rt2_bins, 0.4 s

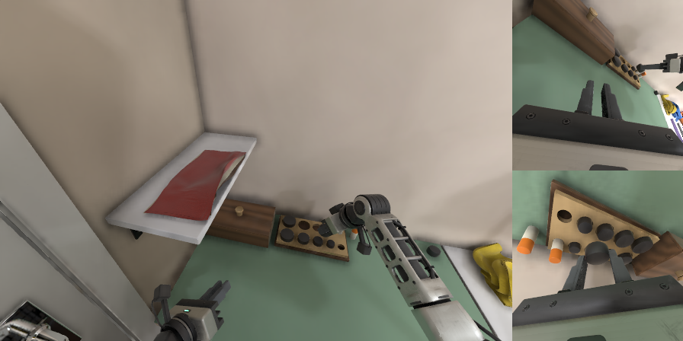R 554 -234 93, 42 19 -88, -42 91 0, 38. L 371 86 92, 81 -45 -37, -24 -84 49, 15. Base. Head 0 34. Camera 129 0 614, 83 0 -56, 0 -100 0

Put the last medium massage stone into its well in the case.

0 164 156 120 128 128 149 177 128 128 128 128 128 128 221 128 128 128 128 128
